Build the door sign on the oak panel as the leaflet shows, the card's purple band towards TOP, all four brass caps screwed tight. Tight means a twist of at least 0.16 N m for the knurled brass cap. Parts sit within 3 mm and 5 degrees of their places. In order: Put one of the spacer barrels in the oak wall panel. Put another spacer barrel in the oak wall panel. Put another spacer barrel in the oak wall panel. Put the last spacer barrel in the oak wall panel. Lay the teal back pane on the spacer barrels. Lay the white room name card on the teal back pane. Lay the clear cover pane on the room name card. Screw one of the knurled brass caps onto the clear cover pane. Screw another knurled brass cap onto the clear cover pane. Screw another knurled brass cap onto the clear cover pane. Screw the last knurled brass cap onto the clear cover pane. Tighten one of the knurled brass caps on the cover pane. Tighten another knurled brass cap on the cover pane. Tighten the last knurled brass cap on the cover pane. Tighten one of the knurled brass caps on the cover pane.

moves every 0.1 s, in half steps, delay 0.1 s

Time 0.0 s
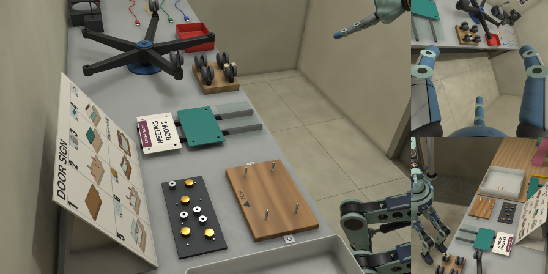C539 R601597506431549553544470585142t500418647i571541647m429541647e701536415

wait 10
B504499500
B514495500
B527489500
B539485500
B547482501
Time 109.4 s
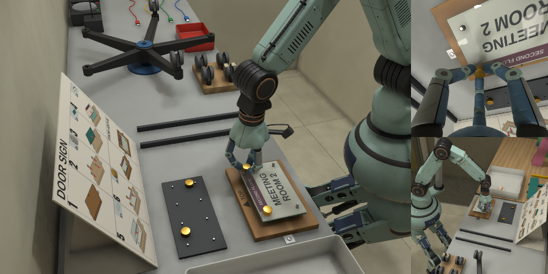C539 R530665426500600500435500424017t500484646i515507646m486508646e586545459

R499500502499616502500
R499500502499616502500
R499500502500618500500
R499500502500618500500
R499500502502616501500
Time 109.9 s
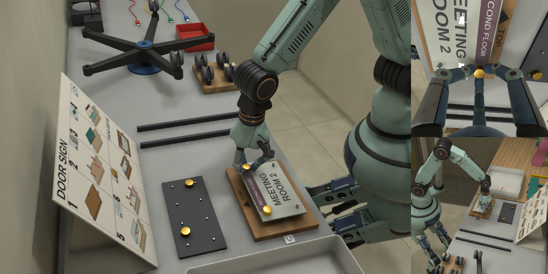C539 R530665426500600500403500525017t500484646i515507646m486508646e586545459

R500498500502618501500
R500500500500618500500
R500500500500618500500
R500500500502616501500
R500500500502620501500
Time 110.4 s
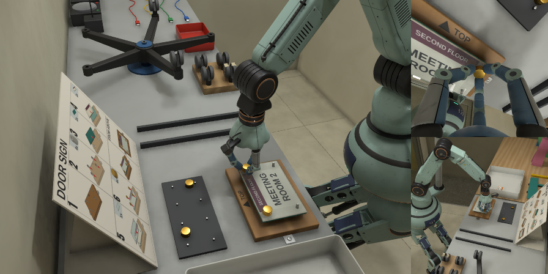C539 R530665426500600500478500598017t500484646i514507646m485508646e586545459

R500500500500614500500i488496494
R500500500500598500500
R500498500502574501500
R501498498502542501500
R500500500499514502500t500508497i490496496m509495496
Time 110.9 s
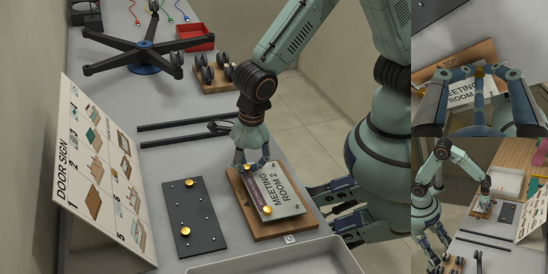C539 R530665426500600500567500574017t500484646i514508646m485508646e586545459

R500500500t500506498i491497497m507496497
R500498500500500500500
Ri491497496m507495496
Rt500504498i493497497m505496497
R500500500500498500500t500501499i498499499m502499499
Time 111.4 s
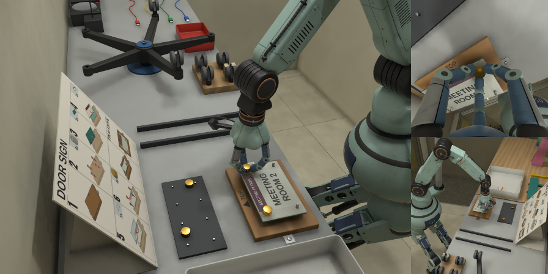C539 R530665426500600500572500569017t500484646i514508647m485508646e586544459

R500500500500492500500t500499500i501500500m499501500
R500500500500478500500t500497500i503502500m498502500
R500500500500458500500t500496500i503502500m497502500
R502500501500426500500t500497500
R502500501500400500500t500498500i502501500m499501500
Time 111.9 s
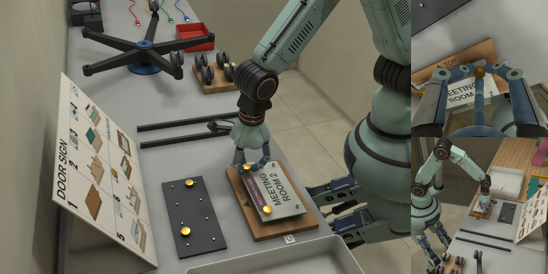C539 R530665426500600500559500581023t500481646i517510647m482510646e586544459

R500500500500386500500
R500500500501382498500t500499500
R500500500499384497500
R499500502498386499500
R499500502500386500500
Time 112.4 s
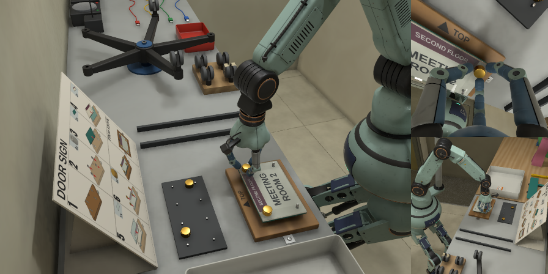C539 R530665426500600500461500592027t500478646i519511647m481511646e586544459

R500500500500384500500
R500500500498382499500
R499500502498384499500
R498500499500384500500
R498500499500384500500
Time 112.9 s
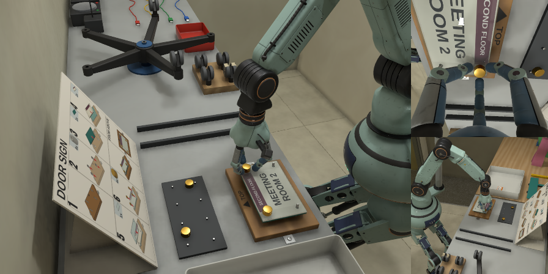C539 R530665427500600500400500508027t500478646i519511647m481511646e586544459

R500500500500386500500
R500500500500384500500
R501500498500384500500
R499500497501386498500
R498500499501386498500
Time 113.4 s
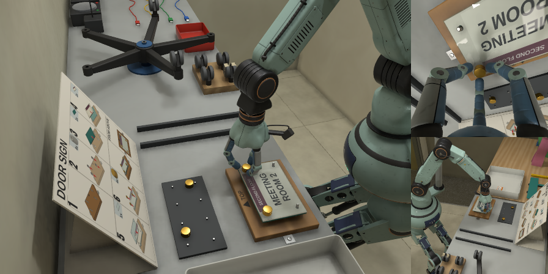C539 R530665426499600500448499415027t500478646i519511647m481511646e586544459

R500500500500384500500
R502500501500386500500
R501500498500388500500
R501500498500404500500
R500500500500426500500
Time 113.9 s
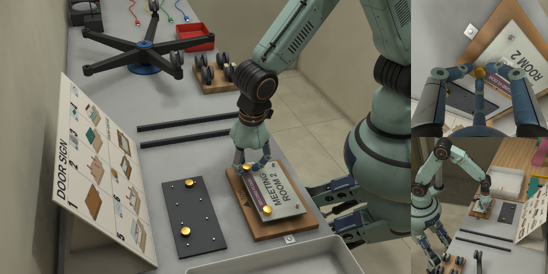C539 R530665426500600500550500413027t500478646i519511647m481511646e586545459

R500500500500456500500
hold
hold
hold
R499500502500502500500t500510500i495497500m508495500
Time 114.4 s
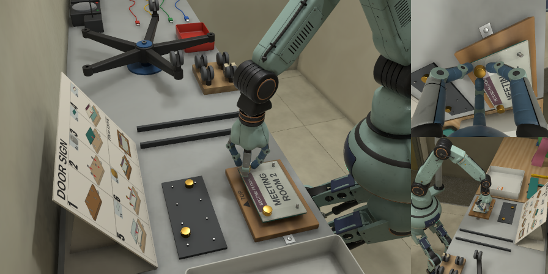C539 R530665426500600500577500436027t500478646i519511647m481511646e586545459

hold
R500502500500506500500t500505500i495497500m504498500
R500502500500510500500t500504498i494496497m505497497
R500502500500526500500t500513493i482490490m516490490
R500502500500548500500t500521488i474486482m525485482
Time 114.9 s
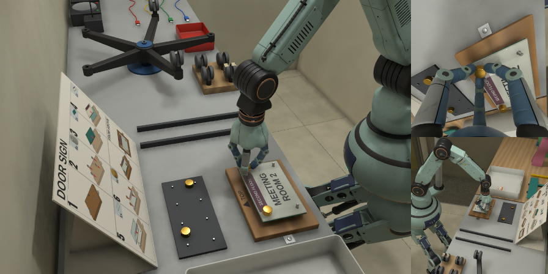C539 R530665426500600500572500431018t500484647i516508647m486508647e586545459

R500502500500574500500t500516491i479489487m520488487
R500500500500594500500t500516491i478490487m520488487
R500500500500606500500i478491487
R500500500500614500500m519487487
R500500500500616500500t500517491i476491486m520485486
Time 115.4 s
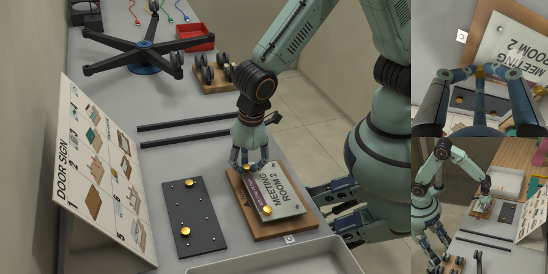C539 R530665426500600500499500400016t500485646i516506646m487509646e586545459

R500500500502616501500t500520489i473490483m523484483
R498500499502616501500t500522487i470488480m525482480
R498500499499616502500t500523486i469488479m527482479
R497500501499616502500
R497500501500614500500
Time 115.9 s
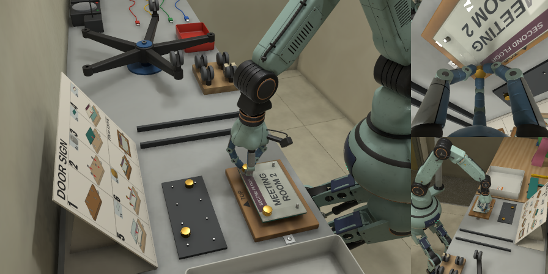C539 R530665427500600500410500456015t500486646i515507646m487508646e586545459

R497500501500602500500
R497500501502588501500
R497500501502558501500i469490479m526481479
R497500501499534502500
R497500501499522502500
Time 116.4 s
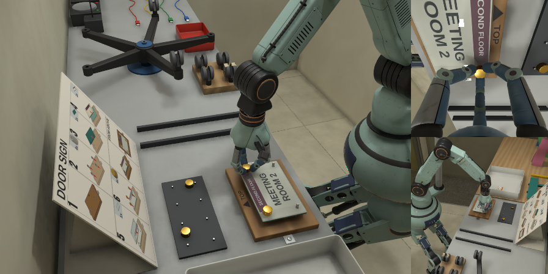C539 R530665426500600500405500531015t500486646i516506646m488509646e586545459

R497500501500520500500
R497500501500520500500i468491479m525480479
R497500503502520501500
R497500503502516501500
R500500500500496500500i467492480m525479479
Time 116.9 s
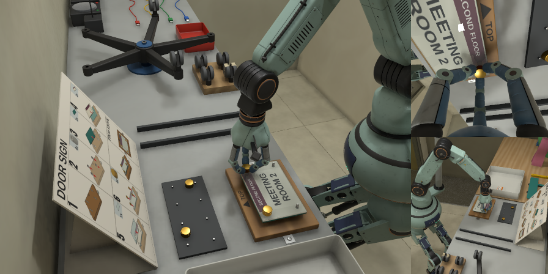C539 R530665426500600500412500548015t500486646i516506646m487508646e586545459

hold
hold
R499500502500500500500
hold
Rt500517490i477490486m521485485
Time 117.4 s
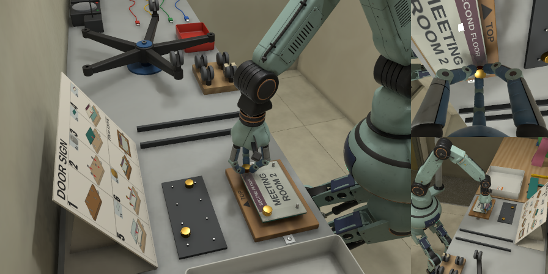C539 R530665426500600500411500545015t500486646i515507646m486507646e586545459

R499498502t500506497i491498496m508495496
Rt500499500i501500500m499501500
R499496502t500497500i502502500m497502500
R499492502t500496500i503503500m496503500
R494478499500494500500t500494500i504504500m495503500
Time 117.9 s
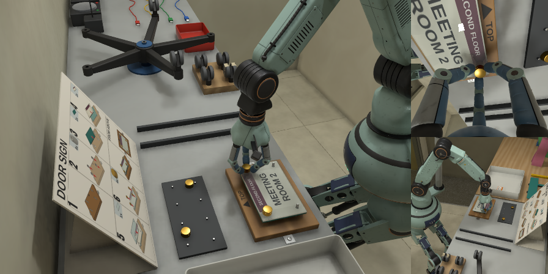C539 R530665426500600500411500545021t500482646i518508646m484508646e586544459

R488466497500482500500m497503500
R470474494500452500500i501501500
R449490491500422500500
R437500490500406500500i499500500
R434504491500404500500
